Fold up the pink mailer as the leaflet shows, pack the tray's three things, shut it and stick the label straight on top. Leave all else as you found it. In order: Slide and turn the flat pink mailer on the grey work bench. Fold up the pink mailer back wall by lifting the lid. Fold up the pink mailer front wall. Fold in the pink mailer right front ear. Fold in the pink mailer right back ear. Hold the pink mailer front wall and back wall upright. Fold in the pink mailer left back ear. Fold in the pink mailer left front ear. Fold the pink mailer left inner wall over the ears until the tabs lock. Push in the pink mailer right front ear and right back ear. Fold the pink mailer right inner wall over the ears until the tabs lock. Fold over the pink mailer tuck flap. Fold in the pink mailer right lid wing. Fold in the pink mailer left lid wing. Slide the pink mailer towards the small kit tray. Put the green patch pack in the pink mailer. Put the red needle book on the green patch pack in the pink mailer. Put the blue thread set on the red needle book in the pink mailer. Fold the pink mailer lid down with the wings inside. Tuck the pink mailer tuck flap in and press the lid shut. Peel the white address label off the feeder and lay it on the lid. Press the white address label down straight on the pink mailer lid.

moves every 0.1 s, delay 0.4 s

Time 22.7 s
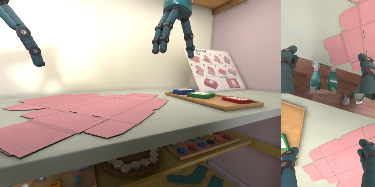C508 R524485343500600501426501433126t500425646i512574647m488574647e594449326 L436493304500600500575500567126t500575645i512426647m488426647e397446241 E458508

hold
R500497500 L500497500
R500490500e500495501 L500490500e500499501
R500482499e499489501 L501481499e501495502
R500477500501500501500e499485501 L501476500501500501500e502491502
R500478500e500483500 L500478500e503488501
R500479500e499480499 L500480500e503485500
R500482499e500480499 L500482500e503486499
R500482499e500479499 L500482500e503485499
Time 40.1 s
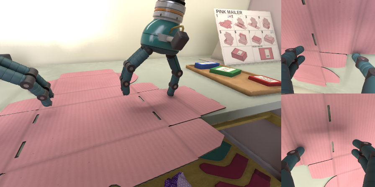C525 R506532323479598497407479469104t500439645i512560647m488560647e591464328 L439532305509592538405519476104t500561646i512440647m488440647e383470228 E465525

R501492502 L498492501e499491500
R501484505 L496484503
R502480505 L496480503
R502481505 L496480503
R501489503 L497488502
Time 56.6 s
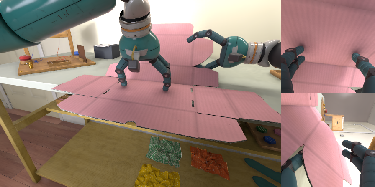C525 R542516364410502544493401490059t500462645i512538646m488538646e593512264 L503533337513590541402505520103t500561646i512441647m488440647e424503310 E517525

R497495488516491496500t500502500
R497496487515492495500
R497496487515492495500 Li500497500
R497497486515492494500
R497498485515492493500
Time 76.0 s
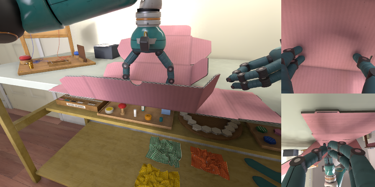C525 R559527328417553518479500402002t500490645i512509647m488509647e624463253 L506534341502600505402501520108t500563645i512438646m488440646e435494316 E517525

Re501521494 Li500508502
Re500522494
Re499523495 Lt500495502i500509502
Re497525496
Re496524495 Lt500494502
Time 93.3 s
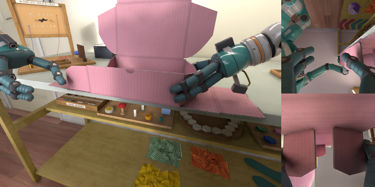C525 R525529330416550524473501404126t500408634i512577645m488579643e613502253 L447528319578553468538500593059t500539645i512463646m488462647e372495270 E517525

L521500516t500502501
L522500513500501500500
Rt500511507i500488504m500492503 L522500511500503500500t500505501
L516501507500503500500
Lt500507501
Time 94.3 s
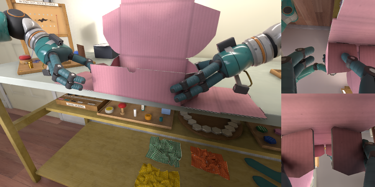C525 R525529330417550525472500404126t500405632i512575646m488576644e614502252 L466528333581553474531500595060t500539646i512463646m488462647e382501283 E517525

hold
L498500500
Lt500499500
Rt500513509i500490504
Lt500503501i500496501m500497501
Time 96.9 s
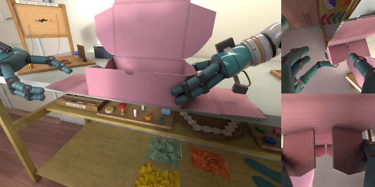C525 R525530328416550520477501403126t500406633i512577645m488577644e613502253 L443529329589544494521470593084t500554646i512453647m488454646e372503260 E517525

L487508493517493498500t500496500i500502500m500502500
L487507493517493498500t500490500i500506500m500507500
L487507493517493498500t500497500i500499500m500500501
L487508493517493498500t500495500i500503500m500503500
L487508493517493498500t500501500i500497500m500496500
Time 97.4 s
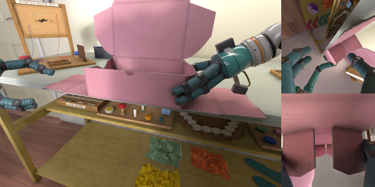C525 R524530328415550520478501403126t500405633i512577645m488577644e613503253 L435532325591538517509443582078t500551646i512456647m488456646e372511242 E517525

L487508493517493498500
L487508493517492498500m500497500
L489511495516493497500
L492516498516494497500
R500502500 L498528504514496497500
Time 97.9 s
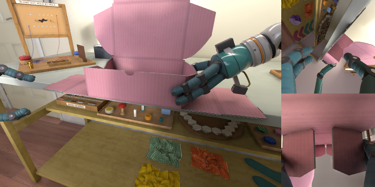C525 R524530328415550520478500403126t500406633i512576645m488577644e613503253 L428536322588525540497419559068t500544646i512459647m488459647e380521224 E517525

Rt500513508 L504540510512499496500
L506532509507500497500
L504514504503500499500
hold
hold
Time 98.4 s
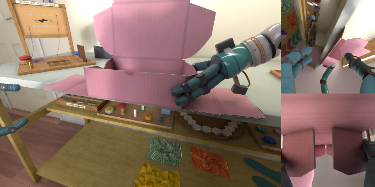C525 R524530328415550520478501403126t500406633i512576645m488577644e613503253 L422544321583506556486406531072t500545646i512457647m488456647e394532217 E517525

L509499509
L519498518499499500500
L522496521
L520495519500499500500e509507512
L516486514
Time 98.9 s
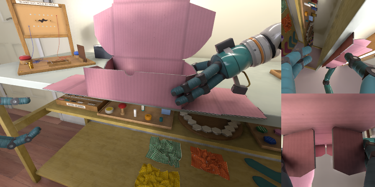C525 R524530328415550520478501403126t500406633i512577645m488577644e613503253 L424553323583500556484404524072t500545646i512457647m488456647e399537222 E517525

L512477508
L509470503
L508466499t500500499
L510465497501501500500
L513466497502502501500
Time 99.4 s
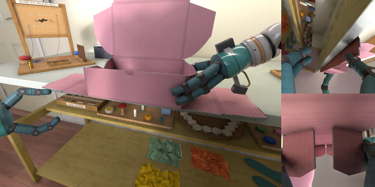C525 R524530328415550520478501403126t500406633i512577645m488577644e613503253 L434549333582500557483404524072t500545646i512457647m488456647e402539227 E517525

L516470500503504503500t500503500
L518473503505507506500
L520477509507510508500
L520481514508512510500t500503500
L521485520506512511500
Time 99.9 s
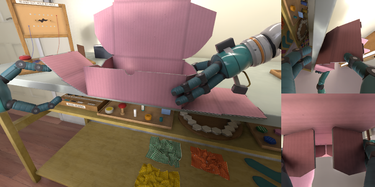C525 R524530328415550520478500403126t500406633i512577645m488577644e613503253 L440531332583500556485404523070t500543645i512457647m488456647e397536226 E517525

L522488525504512511500
L523490527501512510500
L525491527498512508500
L527492525496510506500t500500501e509486550
L526494522496508504500e513489542
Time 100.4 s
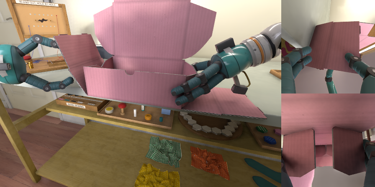C525 R524530328415550520478501403126t500406633i512577645m488577644e613503253 L451519338591509540504401513072t500546645i512457647m488456647e390531242 E517525

L517497513497504502500
Lt500499500
hold
L500500500500500500500
Lt500499500
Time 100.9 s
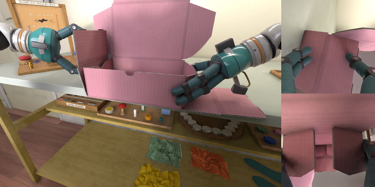C525 R524530328415550520478501403126t500406633i512577645m488577644e613503253 L465515351596522519519403513073t500546646i512457647m488456647e392523270 E517525

Rt500509506i500493503m500493503 L501500500501501501500
R500502501t500503502i500498501m500498501 L505501501507502504500
R501502502t500499499i500501499m500501500 L509502502513503508500
R501502502t500498498i500502499m500502500 L511502502514503511500t500499500
R501502503 L510502502513503512500
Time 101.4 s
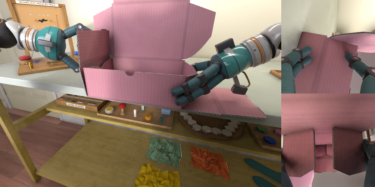C525 R524530328415550520478501403126t500406633i512577645m488577644e613503253 L466515352596523518520403514072t500546646i512457647m488456647e392522272 E517525

R501501504500500500500t500506504i500496502m500499501 L509503501511502514500
Rt500513508i500490504m500491504 L508503500508501516500t500498499
R500500502t500519511i500483506m500483506 L507504499505501515500
Rt500519510i500481507m500480507 L506505499504500512500t500496496i500504494m500504494
Rt500515508i500482506m500484506 L505505500503500509500t500491492i500510486m500510486
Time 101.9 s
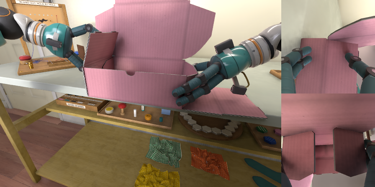C525 R525530329415550519478500402126t500404631i512580643m488583642e612503253 L471516353592535520537408492073t500546646i512457647m488456647e392520275 E517525

Rt500514508i500483506m500487505 L504505501502500507500t500493493i500506491m500506491
Rt500513507i500484505m500488504 L503506501501500506500t500493493i500503493m500503493
Rt500512507i500485505m500489504 L503506501501500506500t500495495i500501496m500501496
Rm500490504 L504507501501500506500m500502497
Rt500510505i500489504m500493503 L504507501502500506500t500493495i500505496m500505496
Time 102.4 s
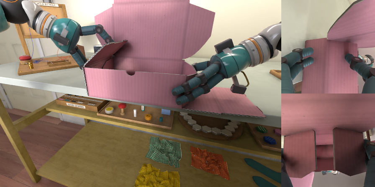C525 R525530329415550519478500402126t500409634i512578644m488578643e612503254 L474518353582553523557419484062t500543640i512464638m488464638e389513280 E517525

Rt500506504i500492503m500496502 L503507501502500506500t500492496i500501499m500501499
Ri500491504m500495503 L501507501502500507500t500493501i500503499m500503499
Rt500512507i500485505m500489505 L501508501502500509500t500497505
Rt500517509i500482506m500484506 L501508501502500510500
Rt500516508i500484505m500486505 L501508500503500513500
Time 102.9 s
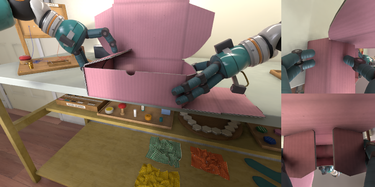C525 R525530329415550519478500402126t500408634i512577644m488578643e612503254 L476521353576561525565426481054t500538633i512468632m488468632e389511283 E517525

Rt500514508i500485505m500488505 L502508500504500516500t500497498i500502498m500503498
Rt500512507i500486505m500490504 L502509500505500518500t500496497i500502498
Rt500513508i500485505m500489504 L502510500505500518500t500496497
L502510500505500519500t500496496i500503499m500503499e512494516
L502511499505500519500t500496497i500503500
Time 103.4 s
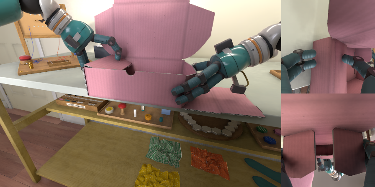C525 R525530329415550519478500402126t500408634i512577645m488578644e612503254 L476525354562573528578442478050t500537637i512470632m488469632e389506286 E517525

Rt500513507i500486505m500491504 L502511499505500519500t500496497
Rt500512507i500487505 L500510500505500518500t500496497i500503500m500502500
Rt500511506i500488504 L500508501504500516500t500496497i500503500m500503500
Rt500510506 L500507500503500513500t500496497
Rm500491504 L499505500502500507500t500494498i500505499m500505499
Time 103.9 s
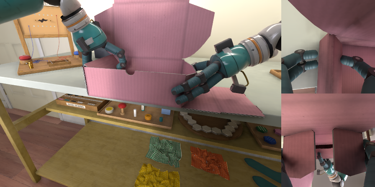C525 R525530329415550519478500402126t500407633i512577645m488577643e612503254 L477530353534587536593474474042t500533632i512473630m488473630e394501295 E517525

L498503501t500494498i500505499m500505499
Rm500490504 L497502501500500498500t500494499i500505499m500505499
L498501501499500496500t500494498i500505499m500505499
L498500501498500495500t500494498i500505499m500505499
L498500501498500495500t500493498i500505499m500505499
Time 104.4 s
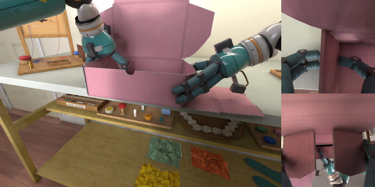C525 R525530329415550519478500402126t500407633i512577645m488579643e612503254 L476534354515590541596497473031t500527628i512479629m488478629e401500301 E517525

L498500501499500494500t500492498i500505499m500505499
L497500501499500494500t500491497i500505499m500505499
L497500501498500494500t500491496i500505499m500506499
L497499501498500494500t500490496i500505499m500507499
L497499501498499494500t500489495i500506499m500508498
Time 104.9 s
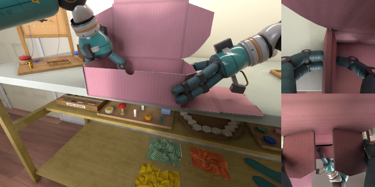C525 R524530329415550519478500402126t500407633i512577645m488578643e612503254 L476534354522589539596489473022t500523628i512485628m488484628e398500299 E517525

L497499501499499494500t500488494i500506499m500508498
L497499501499500495500t500487493i500506498m500509497
L498499502499500496500t500486492i500506498
L499499501499500497500t500486492i500506499m500509498
Lt500486492m500509498
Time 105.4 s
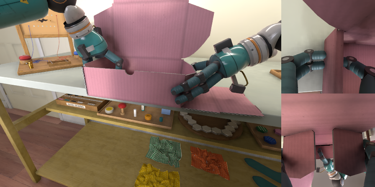C525 R524530329415550519478500402126t500407633i512577645m488578643e611503254 L475534354532588537594477474014t500520630i512490628m488488628e394501295 E517525

R501501500 L500499500500500498500t500486492i500506499m500510498
Lt500485490i500507498m500511496
Lt500484489i500508497
hold
Lt500483487i500508496m500512494
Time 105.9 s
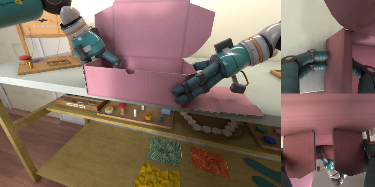C525 R525530329415550519478500402126t500407633i512577645m488578643e612503254 L474534354535587535593473474007t500516630i512493628m488490628e393501294 E517525

hold
hold
L500499501t500482486i500509496m500513494
hold
L500499500t500481485i500510495m500514493
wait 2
Lt500480484e497495501
Ri500487505m500490504 Le493482503
Le491473505
Le491470505
